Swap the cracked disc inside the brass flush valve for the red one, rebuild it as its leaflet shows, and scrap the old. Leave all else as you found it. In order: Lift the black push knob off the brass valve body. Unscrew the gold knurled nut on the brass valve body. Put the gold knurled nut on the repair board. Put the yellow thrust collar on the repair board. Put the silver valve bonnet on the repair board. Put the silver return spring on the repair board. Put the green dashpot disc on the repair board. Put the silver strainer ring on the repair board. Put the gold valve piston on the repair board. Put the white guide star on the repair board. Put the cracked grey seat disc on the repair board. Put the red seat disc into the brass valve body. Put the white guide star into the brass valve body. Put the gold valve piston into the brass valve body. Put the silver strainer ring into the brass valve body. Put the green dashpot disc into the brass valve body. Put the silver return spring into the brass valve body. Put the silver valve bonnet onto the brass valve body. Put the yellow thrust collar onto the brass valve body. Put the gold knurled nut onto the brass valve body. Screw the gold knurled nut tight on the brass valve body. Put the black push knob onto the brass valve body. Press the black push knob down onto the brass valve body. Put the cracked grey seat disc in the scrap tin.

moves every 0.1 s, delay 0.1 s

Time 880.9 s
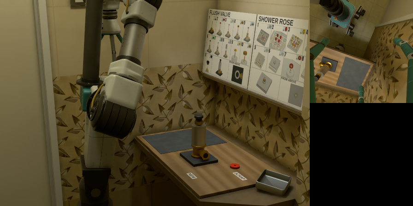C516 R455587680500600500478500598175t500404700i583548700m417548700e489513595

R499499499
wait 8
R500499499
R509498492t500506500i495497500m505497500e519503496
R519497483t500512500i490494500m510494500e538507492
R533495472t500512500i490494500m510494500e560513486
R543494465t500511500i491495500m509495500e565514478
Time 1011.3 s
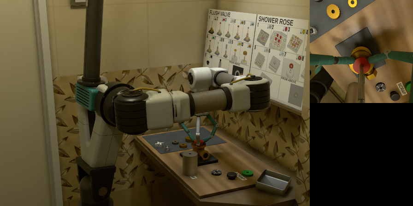C516 R540665664500600500579500438032t500478666i519511668m481511666e572587582

Rt500499500i501500500m500501500
Rt500499500i501500500m499501500
Rt500498500i502501500m498501500
Rt500498500i502501500m498501500
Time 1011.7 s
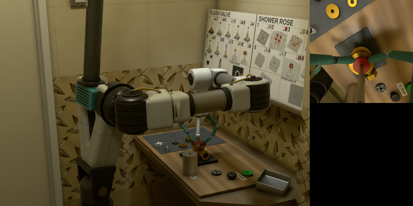C516 R540666664500600500579500438035t500476667i521511668m479512667e572587582

Rt500495500i506503500m496502500
Rt500496500i506504500
hold
Ri503502499
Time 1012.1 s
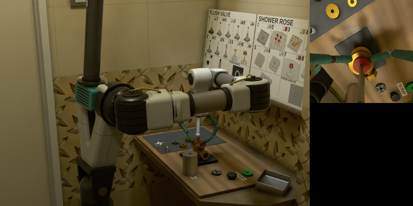C516 R540666664500600500579500438046t500471667i526515668m475514667e572587582

hold
Rt500500501i499500500
hold
Ri498499500
hold
Rt500499500
hold
R498495501t500498500m499501500
R498487501t500499500
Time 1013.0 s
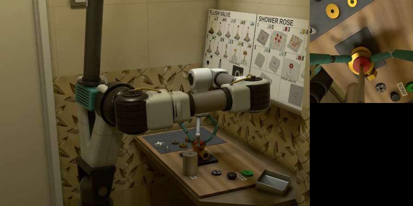C516 R540666664500600500579500438046t500470668i526515667m475515667e573587582

R493479505
R485476512
R473481522e488488528
R460492533
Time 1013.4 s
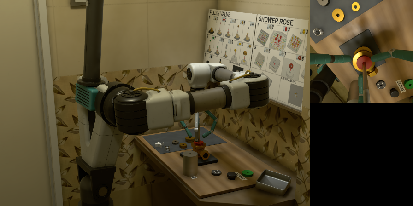C516 R537660667500600500579500438048t500469668i526515667m474515667e572585584

R451504541
R447513544
R447519545
R447523544
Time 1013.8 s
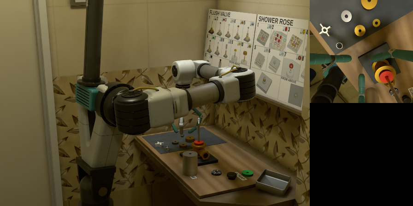C516 R523661680500600500579500438048t500469668i526515667m474515667e565584599

R449526542
R451528540
R459526534
R469522525
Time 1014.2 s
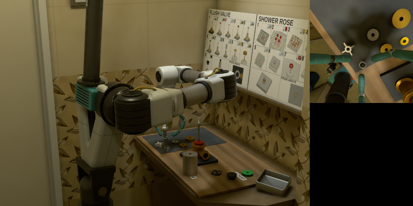C516 R508669693500600499579500438048t500469668i526515667m474515667e553589617

R480515516
hold
R495503503
hold
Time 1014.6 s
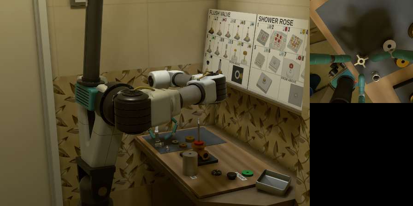C516 R500675700500600500579500438048t500469668i526515667m474515667e546593624

hold
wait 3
R500498499
hold
hold
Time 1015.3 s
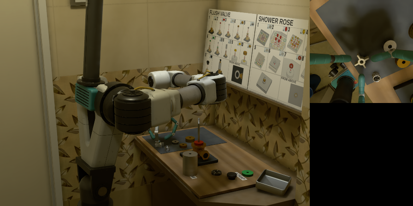C516 R500675700500600500579500438048t500469668i526515667m474515667e546593624

R499499499
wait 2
R499505499
R499510499
R499513499
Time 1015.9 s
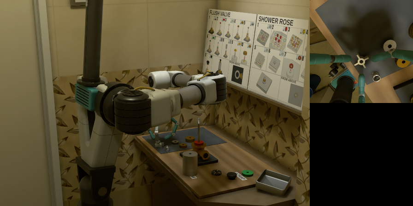C516 R500676700500600500579500438048t500469668i526515667m474515667e546593624

R499512500
R499510500
R499507500
R500504500
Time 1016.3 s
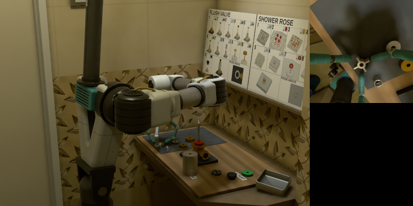C516 R500680700500600500579500438048t500469668i526515667m474515667e546595624

R499502500
R499501500
Rt500503500i498499500m502498500
Rt500505500i496498500m504497500
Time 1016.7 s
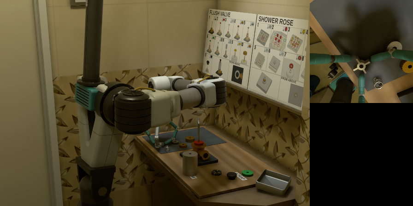C516 R500681700500600500579500438048t500469668i526515667m474515667e546596624

Rt500505500
Rt500505500i496498500m504498500
Rt500505500i496498500m504498500
Rt500505500i496498500m504498500
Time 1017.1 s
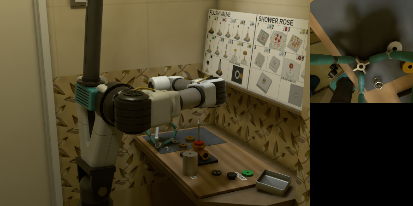C516 R500681700500600500579500438036t500476668i521513667m479512667e546596624

Rt500505500i496498501m504498501
Rt500505500i500500501m504498500
Rt500499500i501500500m504497500
Rt500498500m505497500
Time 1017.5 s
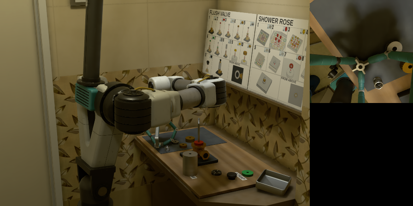C516 R500681700500600500579500438028t500482668i520512668m483510668e546596624

Rm505498500
Rt500501500m501500500
Rt500504498i496498498m502499498
Rt500506497i493496497m505498496
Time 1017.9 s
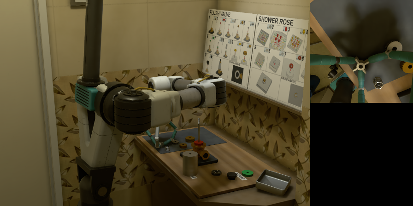C516 R500681700500600500579500438028t500480668i521512668m486508668e546596624

R499498499
R500492499t500504498i493496497
R502485497m505499498
R509474492
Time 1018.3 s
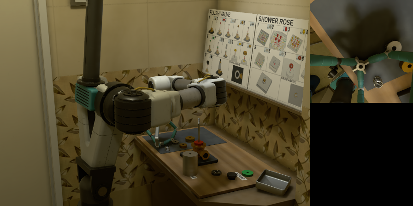C516 R501680700500600500579500438023t500484666i520511667m487506666e546596624

R516465485
R524457478
R530454473
R534454470
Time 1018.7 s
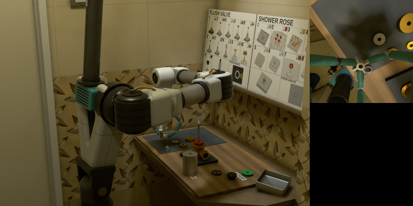C516 R506669695500600500579500438022t500484665i520511667m487505666e551590620

R535454469
R536455467
R536456467
R537457466
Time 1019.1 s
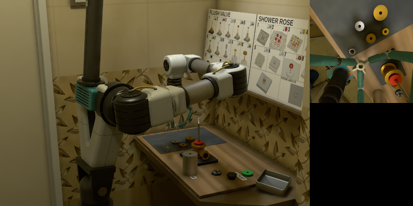C516 R518654684500600501579500438022t500484665i520511667m487505666e560582607

R538458467
R538460467
R537463467
R533471470
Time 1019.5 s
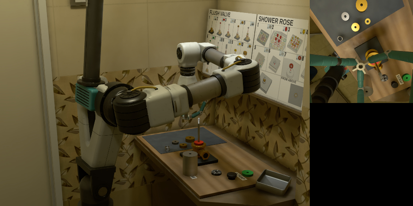C516 R531640672500600501579501438022t500484665i520511667m487505666e567575593

R527481476
R517494485
R508503492e504500489
R502506497
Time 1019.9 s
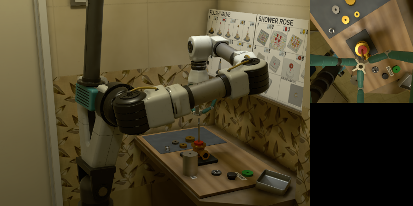C516 R539635664500600501579500438022t500484665i520511667m487505666e571573582

hold
hold
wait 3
R498499501
hold
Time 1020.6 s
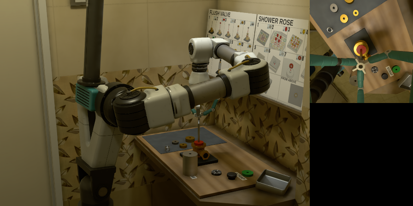C516 R540636664500600500579500438022t500484665i520511667m487505666e571573581

hold
R499501501
R500503501
R500506500
R499508500
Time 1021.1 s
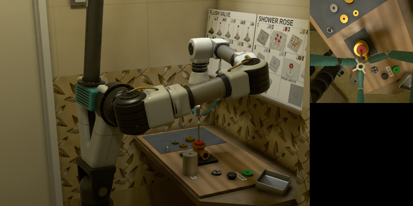C516 R540637664500600500579500438022t500484665i520511667m487505666e571573581

R499513500
R499518500
R499528500
R499536500
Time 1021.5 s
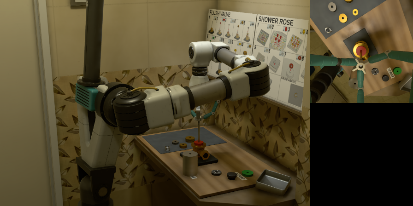C516 R540641664500600500579500438022t500484665i520511667m487505666e571575581

R498541500
R498542501
R498537500
R498530500
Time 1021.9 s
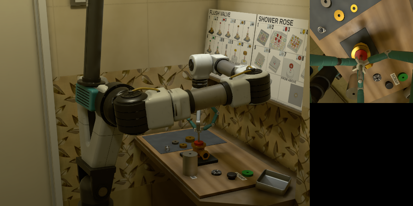C516 R540654664500600500579500438022t500484665i520511667m487505666e572582581

R499520500
R499513500
R499507501
Rt500501500i495497498m504500499
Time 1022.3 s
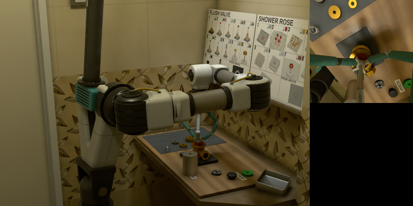C516 R540662664500600500579500438022t500484665i520511667m487505666e573586581

R499501500i498499500m501500500
R499500500t500499500i501500500m499500500
Rt500499500i501501500m499501500
Rt500498500i502501500m498501500
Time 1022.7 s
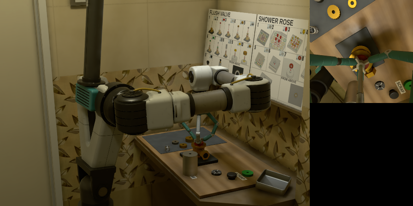C516 R540663664500600500579500438023t500484666i521511668m487505666e573587581

Rt500497500i502501500m498502500
Rm498502500
Rt500497500m496503500
Rt500496501i500501500m495504501
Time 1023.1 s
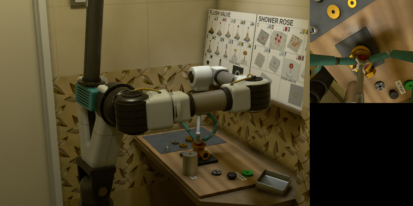C516 R540663664500600500579500438029t500481666i523513668m484507666e573587581

Rt500493501i503502500m492506501
Rt500494501i502501500
Rt500496501i501500500
Ri499500500
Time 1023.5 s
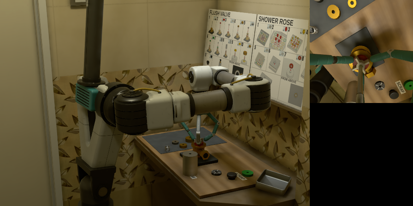C516 R540663664500600500579500438042t500474667i525514668m477513667e573587581

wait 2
R498492500
R498483500t500497500i502501500m498502500
R499467501
R499454501
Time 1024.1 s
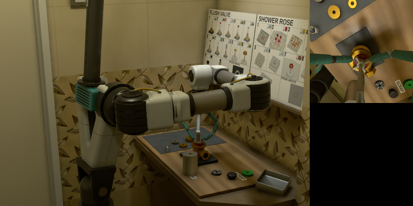C516 R540662664500600500579500438044t500472668i525514668m475514667e573586581

R498443504
R497438508
R496439517e489467514
R494445527
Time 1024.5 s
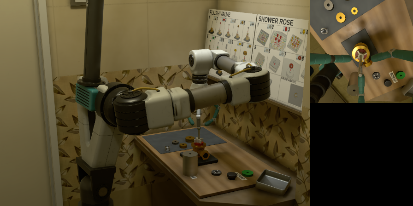C516 R540645665500600500579500438048t500470668i526515668m474515667e572578582

R493461539
R491480549
R491502556
R491519557
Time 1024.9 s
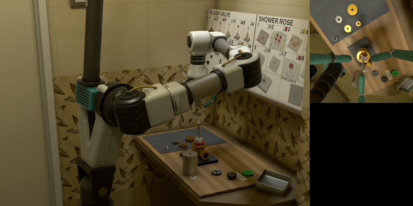C516 R539631676500600500579500438048t500470668i526515668m474515667e566570593

R491533554
R492541550
R492546546
R493549543
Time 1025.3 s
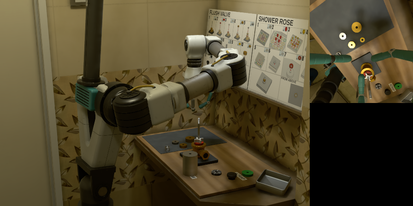C516 R537638693500600499579500438048t500470668i526515668m474515667e558574609

R493553538
R494556534
R495556527
R496553521
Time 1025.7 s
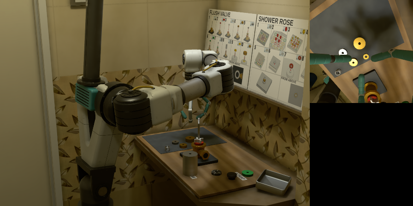C516 R536657708500600499579500438048t500470668i526515668m474515667e550584620

R497543514
R498532507
R498518503
hold
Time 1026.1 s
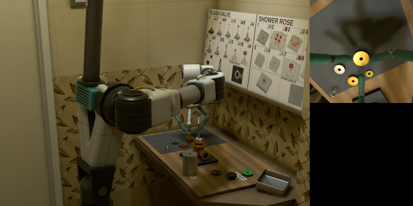C516 R535672714500600500579500438048t500470668i526515668m474515667e545593625

hold
hold
hold
hold
hold
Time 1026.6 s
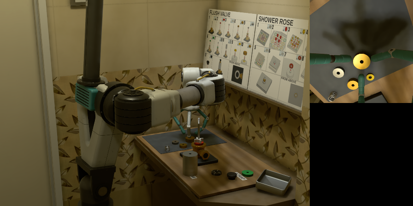C516 R535675714500600500579500438048t500470668i526515668m474515667e545594625

hold
R500499499
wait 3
R499504499
R499509499
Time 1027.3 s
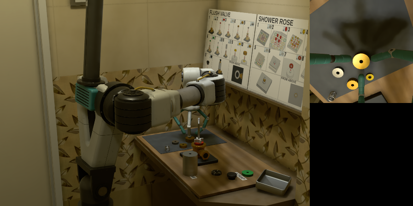C516 R535675714500600500579500438048t500470668i526515668m474515667e545594625

R499513499
R499513500
R498510500
R498507500
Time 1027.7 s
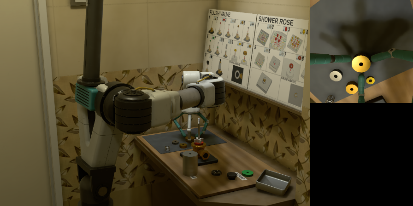C516 R535679714500600500579500438048t500470668i526515668m474515667e545596625

R499504500
R499503500
hold
hold
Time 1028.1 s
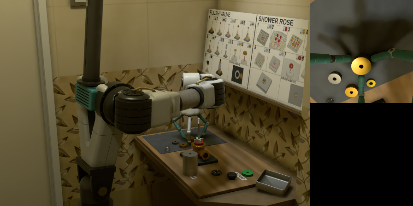C516 R535681714500600500579500438048t500470668i526515668m474515667e545597625

hold
Rt500505500i496498500m504497500
hold
Rt500505500i496497500m504498500
Rt500505500i495497500m504498500
